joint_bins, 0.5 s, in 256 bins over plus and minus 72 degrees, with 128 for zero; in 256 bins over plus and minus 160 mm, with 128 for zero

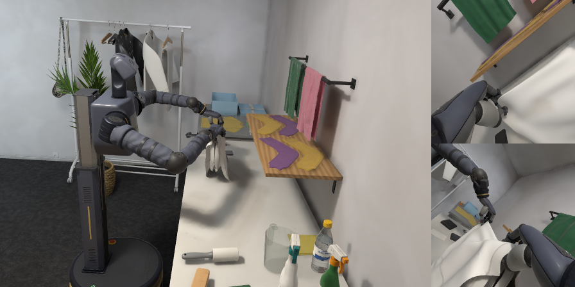R joints 73 24 -81 99 58 -15 10, 543 124 369, 32 62 -72, 17 71 68, 1, tips 17 42 123, 19 59 125, 5 57 124, -13 54 122, -28 55 110. L joints 32 81 -33 119 46 -49 48, 551 357 345, 33 0 -94, -94 -1 -33, 0, tips 16 -47 121, 22 -61 127, 5 -57 125, -13 -50 122, -28 -53 109. Torso joints 689. Base. Camera 495 -1775 1042, 2 94 -35, 100 0 6

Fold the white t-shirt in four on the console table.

100 132 135 140 102 133 121 0 128 128 128 128 128 128 128 128 128 128 128 128 128 128 128 101 150 115 143 60 150 199 0 128 128 128 128 128 128 128 128 128 128 128 128 128 128 128 127 128 128 128
